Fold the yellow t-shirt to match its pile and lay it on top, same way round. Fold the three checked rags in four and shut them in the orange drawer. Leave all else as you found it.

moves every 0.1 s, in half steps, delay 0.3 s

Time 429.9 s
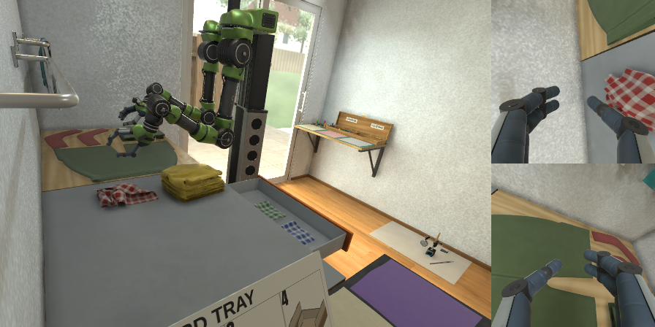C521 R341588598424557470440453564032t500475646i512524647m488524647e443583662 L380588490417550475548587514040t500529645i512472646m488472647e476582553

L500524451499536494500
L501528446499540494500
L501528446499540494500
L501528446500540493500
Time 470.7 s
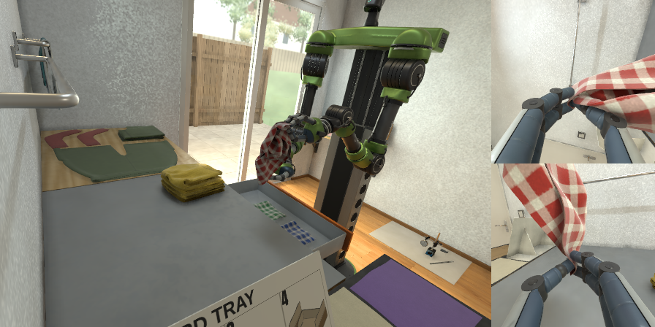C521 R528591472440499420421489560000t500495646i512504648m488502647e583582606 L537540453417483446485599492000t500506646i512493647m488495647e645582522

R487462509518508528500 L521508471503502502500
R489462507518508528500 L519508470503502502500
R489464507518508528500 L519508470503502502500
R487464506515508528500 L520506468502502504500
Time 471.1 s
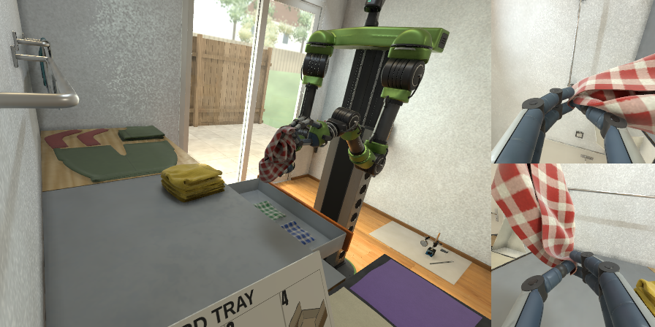C521 R526585473436497423427470561000t500495646i512503648m488502647e583582606 L540541447417483447483598495000t500506646i512493647m488495647e646582522

R486464508516508527500 L521506471502502504500
R487462509518508528500 L522506469503502502500
R487462509518510528500 L521506471503502502500
R489460507518510528500 L515504476505504503500
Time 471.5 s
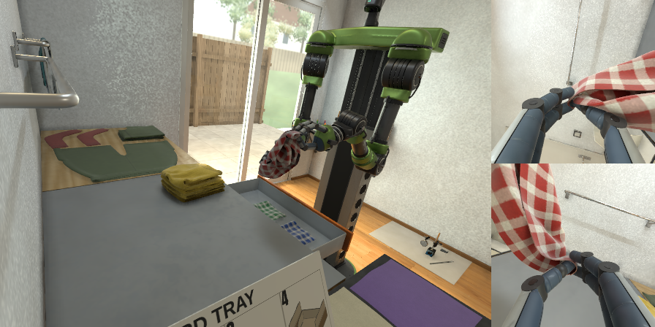C521 R524579474434494425436453561000t500495646i512503648m488502647e583582605 L544542442416483448482598497000t500506646i512493647m488495647e646582521

R488458504516510527500 L510502485507504504500
R486456503517510525500 L505500489508504503500
R486454503517510525500 L503502492510504504500
R486454503517510525500 L503502492510506504500
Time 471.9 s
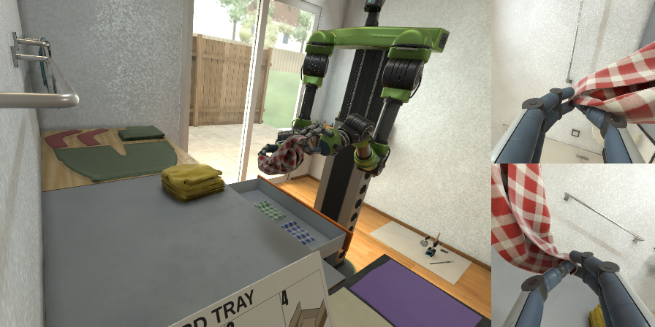C521 R522573475431491428448437558000t500496646i512503648m488502647e583582604 L546544437416483449480598499000t500506646i512493647m488495647e646582520

R486454503517508525500 L503502492510506504500
R486454503517508525500 L503500492510506504500
R486454503517510525500 L503500492510506504500
R486454503517510522500 L502502489510506504500
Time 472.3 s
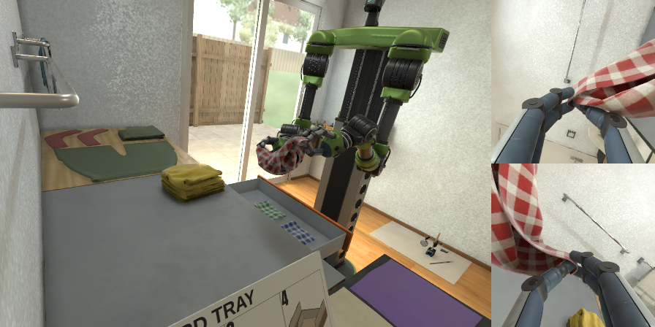C521 R519565475429488431461425553000t500496646i512503648m488502647e582581601 L547544435415484450479598505000t500506646i512493647m488495647e645582518

R486454503517510522500 L501502491508504503500
R486454503517510525500 L503502492508504503500
R486454503517510525500 L503502492508504503500
R488454504517510525500 L503502492510506504500
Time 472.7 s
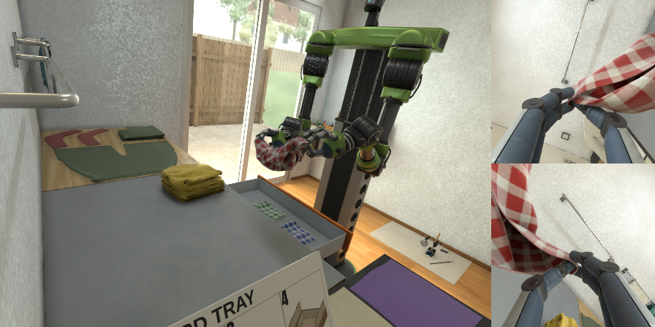C521 R516558475427485433475415547000t500496646i512503648m488502647e581580597 L547545433413485453477597511000t500506646i512493647m488495647e644581516

R486454503517510525500 L503500492510506504500
R489456503517508525500 L503500492510506504500
R487456501517508522500 L503500492508504503500
R492468502511506516500 L501500494505504503500
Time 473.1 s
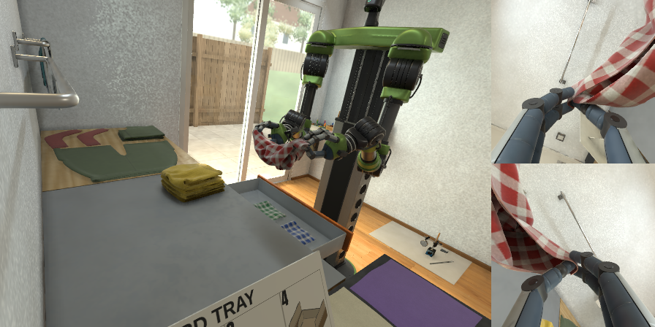C521 R514550475426481435490408538000t500496646i512503648m488502647e580579593 L547546431412486454476596517000t500506646i512493647m488495647e644581514

R495482504506504509500 L501500498
hold
hold
hold
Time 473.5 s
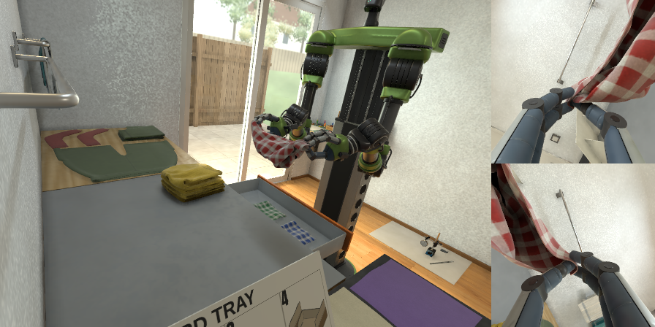C521 R512544475426478436502405530000t500496646i512503648m488502647e579578589 L547546430411486456475594522000t500506646i512494647m488495647e643581512

hold
hold
Lm500524486
hold
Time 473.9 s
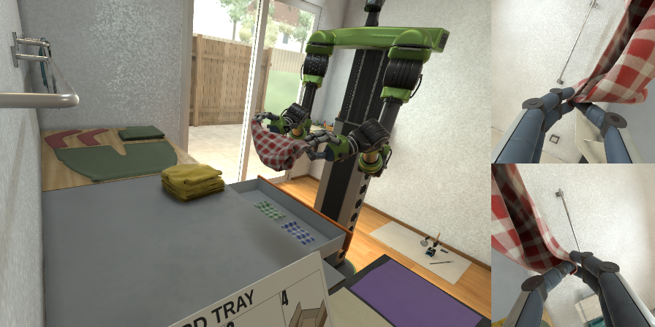C521 R512544475426478437503405530000t500496646i512503648m488502647e579578589 L547546430411486456474594522000t500506646i512494647m488495647e643581512

L498500503
L498500503
hold
hold
